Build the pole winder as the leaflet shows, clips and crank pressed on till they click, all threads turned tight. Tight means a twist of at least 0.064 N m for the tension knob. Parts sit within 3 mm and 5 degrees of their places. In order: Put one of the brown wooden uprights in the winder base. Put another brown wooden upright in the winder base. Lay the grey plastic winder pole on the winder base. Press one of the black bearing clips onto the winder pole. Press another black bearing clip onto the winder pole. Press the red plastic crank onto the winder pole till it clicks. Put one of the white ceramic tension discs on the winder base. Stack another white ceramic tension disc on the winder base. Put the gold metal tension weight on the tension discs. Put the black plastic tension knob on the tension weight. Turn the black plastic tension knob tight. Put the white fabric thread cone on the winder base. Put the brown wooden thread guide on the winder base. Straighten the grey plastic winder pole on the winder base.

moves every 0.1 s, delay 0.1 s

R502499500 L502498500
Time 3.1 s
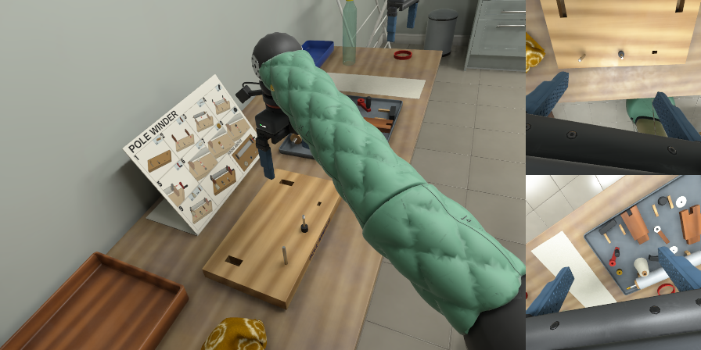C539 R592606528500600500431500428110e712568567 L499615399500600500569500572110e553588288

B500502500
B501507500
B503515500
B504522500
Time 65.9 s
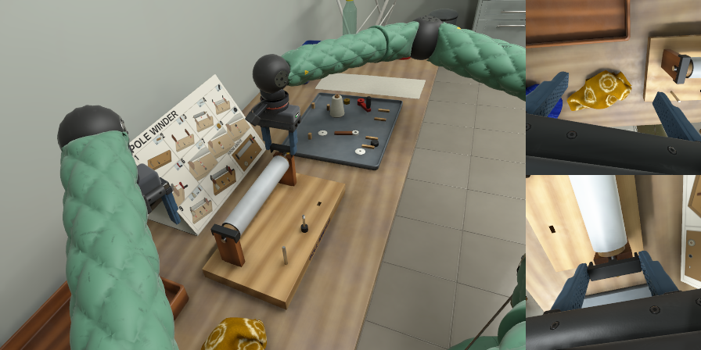C539 R494643449500600500412500547064e605602509 L434615353500600500569500572110e488587242

hold
hold
hold
R503498501
hold
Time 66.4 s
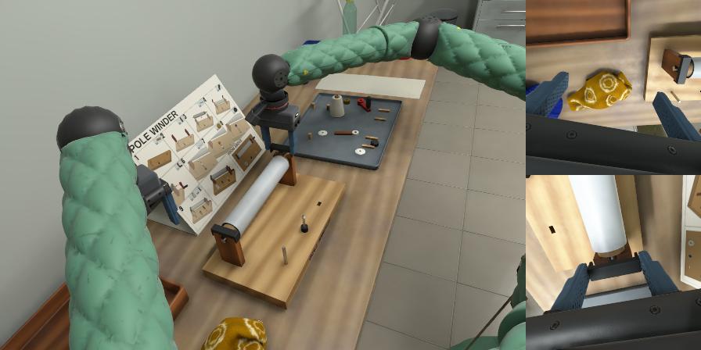C539 R494643450500600500412500547064e605602509 L434615353500600500569500572110e488587242

hold
hold
R501499500
R502501500
R503503500
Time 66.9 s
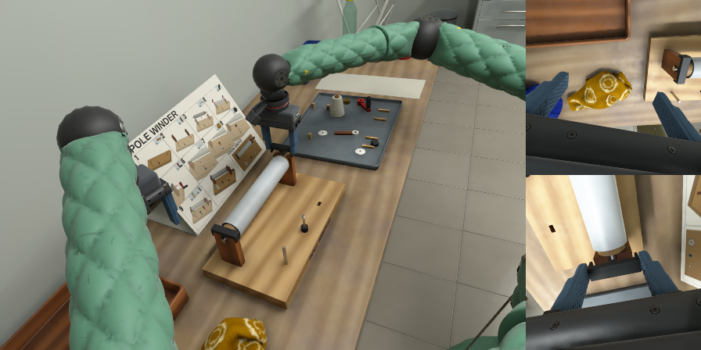C539 R494644450500600500412500547064e605602509 L434615353500600500569500572110e488587242

R503503500
R502503500
R502504500
R501504500
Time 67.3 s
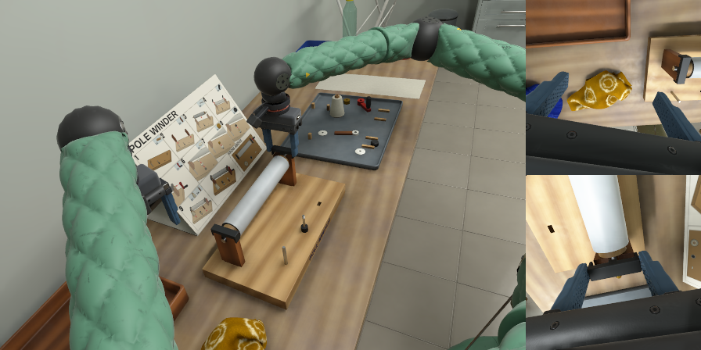C539 R494646450500600500412500547064e606603509 L434615353500600500569500572110e488587242

R501504500
R502504500
R502503500
R502503500
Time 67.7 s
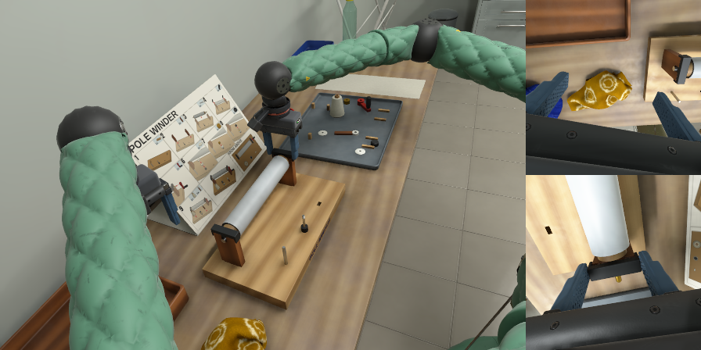C539 R494648450500600500412500547064e606605510 L434615353500600500569500572110e488587242

R502504500
R502506500
R501507500
R501508500
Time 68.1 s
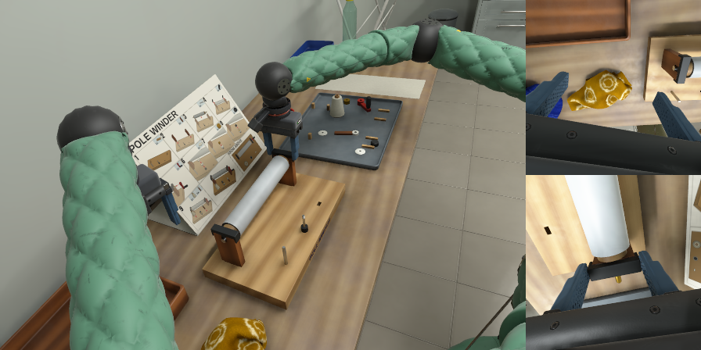C539 R494648450500600500412500547064e606605510 L434615353500600500569500572110e488587242

R502509500500500500500
R502510500
R502511500
R502511500
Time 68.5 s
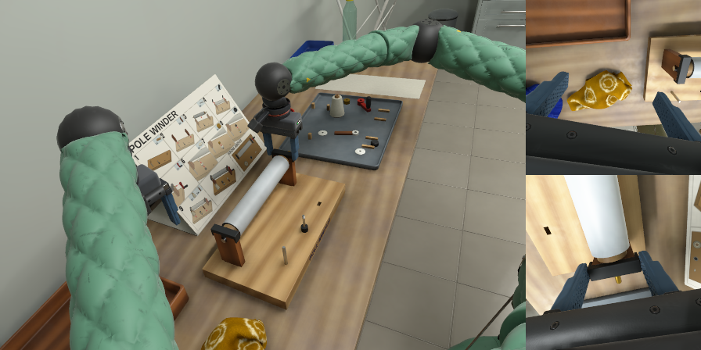C539 R494648450500600500412500548064e606605510 L434615353500600500569500572110e488587242

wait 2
R502507500
R502502500
R502499500
R502496500
